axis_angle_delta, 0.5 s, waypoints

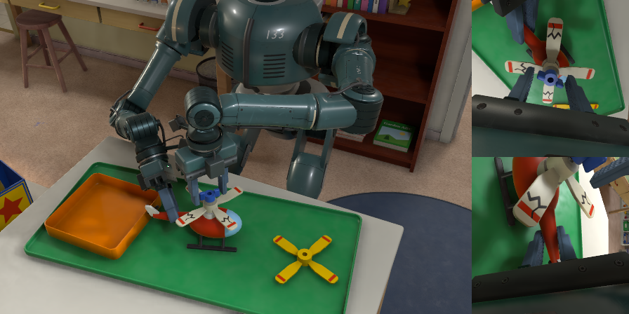R 549 10 59, 46 61 -64, 66 25 71, 23. L 525 85 136, 0 -1 -100, -83 56 0, 52. Base. Camera 1170 477 848, -69 -35 -64, -43 90 -3

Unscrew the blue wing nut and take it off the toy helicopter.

right position: 0.0 0.0 0.0; rotation: 0.21 0.57 -0.79 0.2; gripper: 1.8
left position: 0.0 0.0 0.0; rotation: 0.00 0.00 -1.00 13.9
base: 0.0 0.0 0.0
